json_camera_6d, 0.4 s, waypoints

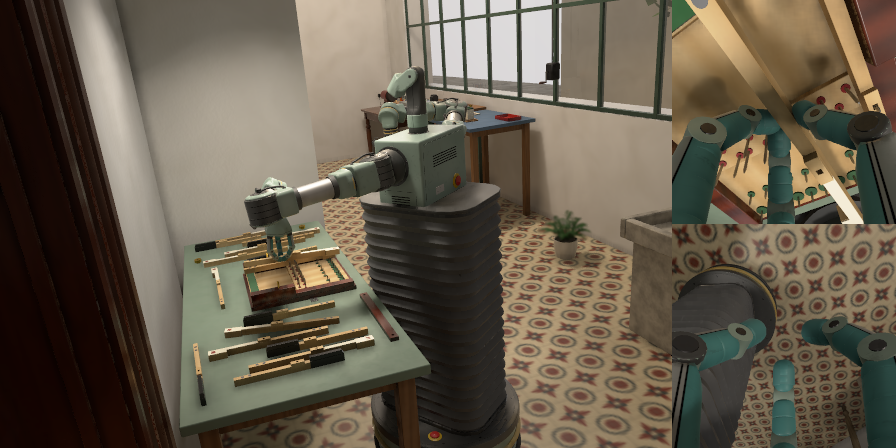R 243 -220 2322, 12 94 32, 94 -20 26, 32, tips 0 -24 147, 20 12 147, -21 12 146. L -185 114 1903, 7 93 35, -25 -33 91, 7, tips 0 15 146, 6 -8 143, -5 -8 143. Base. Camera 771, -12 -94 -31
{"right": {"position": [0.243, -0.220, 2.322], "rotation": [-0.309, -0.268, 0.913, 0.944, -0.204, 0.260], "gripper": 0.032, "thumb": [0.000, -0.024, 0.147], "index": [0.020, 0.012, 0.147], "middle": [-0.021, 0.012, 0.146]}, "left": {"position": [-0.185, 0.114, 1.903], "rotation": [-0.966, 0.155, -0.206, -0.246, -0.326, 0.913], "gripper": 0.007, "thumb": [0.000, 0.015, 0.146], "index": [0.006, -0.008, 0.143], "middle": [-0.005, -0.008, 0.143]}, "base": [0.000, 0.000, 0.000]}

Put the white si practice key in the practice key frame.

{"right": {"position": [0.242, -0.220, 2.321], "rotation": [-0.309, -0.268, 0.913, 0.944, -0.203, 0.260], "gripper": 0.032, "thumb": [0.000, -0.024, 0.146], "index": [0.021, 0.012, 0.147], "middle": [-0.021, 0.012, 0.147]}, "left": {"position": [-0.185, 0.118, 1.904], "rotation": [-0.966, 0.158, -0.205, -0.247, -0.327, 0.912], "gripper": 0.000, "thumb": [0.000, -0.004, 0.136], "index": [-0.007, 0.004, 0.133], "middle": [0.009, 0.004, 0.132]}, "base": [0.000, 0.000, -0.001]}
